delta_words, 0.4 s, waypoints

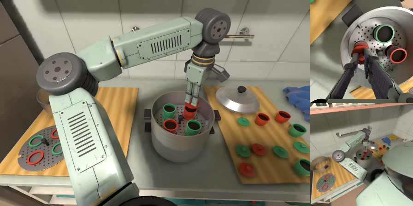R 140 360 401, 0 100 0, -64 0 -77, 12. Base. Camera 560, 0 69 72, 100 0 0

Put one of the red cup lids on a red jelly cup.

R down 7 close 4 B500500500
